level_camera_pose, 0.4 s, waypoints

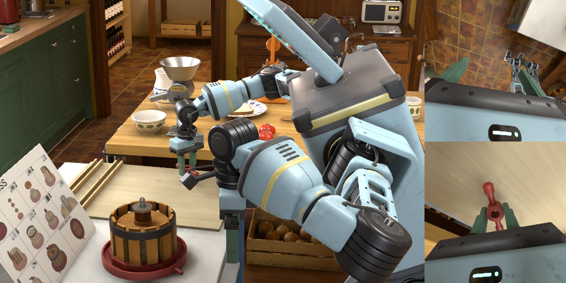R -88 889 2001, -1 100 -1, -76 -1 -65, 33. L 38 634 1096, 1 100 0, 6 0 100, 110. Base. Camera 944, 0 37 93, 100 0 0
R478722750499600499424499435033 L510658524501600500506500600110 B500500500

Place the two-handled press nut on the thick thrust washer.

R473708734499600499414499449000
